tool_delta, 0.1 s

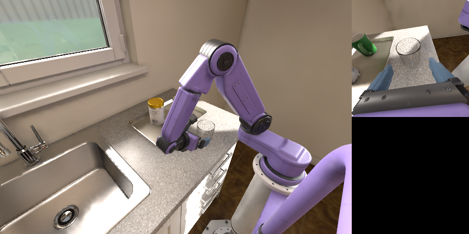R 87 443 467, 53 50 69, 79 0 -61, 94. Camera 1441, 0 60 80, 100 0 0

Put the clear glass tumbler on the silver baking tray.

R500500507500500500500
